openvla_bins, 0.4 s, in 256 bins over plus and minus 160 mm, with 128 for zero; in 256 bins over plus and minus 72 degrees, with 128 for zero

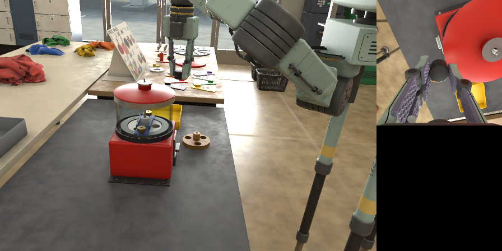R -25 -156 887, -5 90 42, -95 -18 26, 28. Base. Camera 554, 6 -91 -42

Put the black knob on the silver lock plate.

70 116 128 129 104 117 0 128 128 128
